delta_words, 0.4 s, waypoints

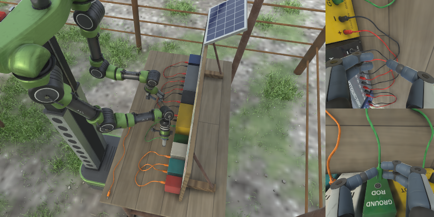R 20 1333 661, 1 100 10, 11 -10 99, 6, tips 0 -12 127, 12 10 131, -12 11 131. L -27 1280 930, 38 92 -9, -85 38 36, 25, tips 0 22 129, 12 -20 130, -12 -20 130. Base. Camera 2248, 0 83 56, 100 0 0

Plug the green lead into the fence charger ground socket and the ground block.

R right 5 down 11 near 1 tipaway 0 close 6t500507497i500493496m500491495 L left 10 up 4 away 20 tipnear 2 ccw 10 tipright 1t500500500i500499500m500499500 B500500500
